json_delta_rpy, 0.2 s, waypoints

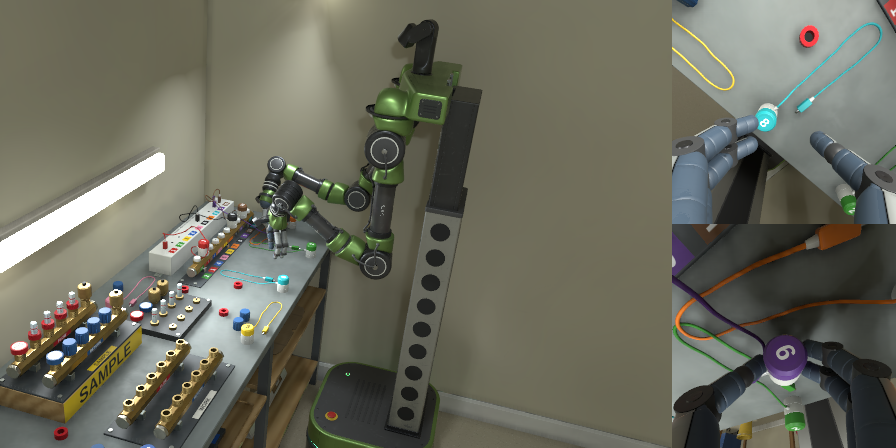R 513 -147 49, -33 13 -94, -44 -90 3, 29, tips 0 -23 144, 12 24 147, -12 23 147. L 400 203 143, 0 0 -100, 64 -77 0, 49, tips 0 34 145, 12 -32 146, -12 -33 146. Base. Camera -162 2007 1119, 18 -89 -41, -96 -24 10

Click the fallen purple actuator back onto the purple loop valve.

{"right": {"position": {"x": -1.9, "y": 1.9, "z": 6.8}, "rotation": {"roll": -7.0, "pitch": -11.0, "yaw": 0.7}, "grip": 0.12, "thumb": {"thumb_x": 0.0, "thumb_y": 35.9, "thumb_z": -18.9}, "index": {"index_x": 0.0, "index_y": -30.1, "index_z": -12.3}, "middle": {"middle_x": 0.0, "middle_y": -31.0, "middle_z": -13.7}}, "left": {"position": {"x": 0.3, "y": 0.1, "z": -0.1}, "thumb": {"thumb_x": 0.0, "thumb_y": 0.3, "thumb_z": 0.0}, "index": {"index_x": 0.0, "index_y": -0.3, "index_z": 0.0}, "middle": {"middle_x": 0.0, "middle_y": -0.3, "middle_z": 0.0}}}
